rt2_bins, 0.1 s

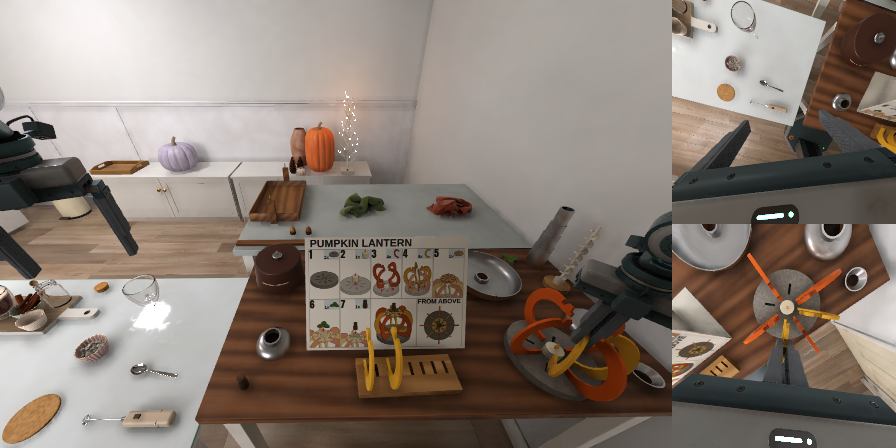R 448 -473 171, 0 0 -100, -64 -77 0, 5. L 419 472 352, 0 0 -100, 48 -88 0, 128. Base. Camera 142 7 636, 82 6 -56, 8 -100 0

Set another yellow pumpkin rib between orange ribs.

0 128 128 127 128 128 128 254 128 128 128 128 128 128 0 128 128 128
